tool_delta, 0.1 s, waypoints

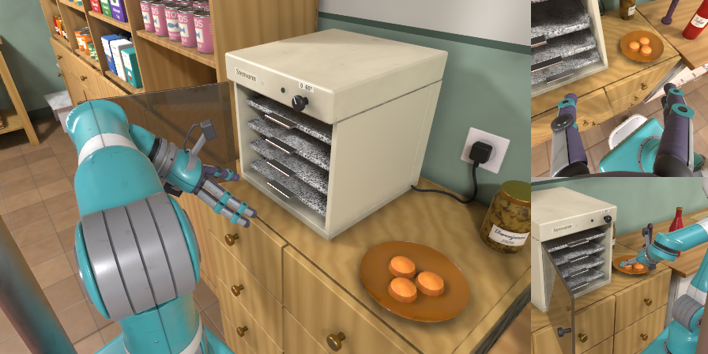R -56 356 486, 78 60 15, 23 -5 -97, 106, tips 0 -63 122, 10 62 123, -10 62 123. Camera 1400, -2 55 83, 100 3 0

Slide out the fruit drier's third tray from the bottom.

R477499518
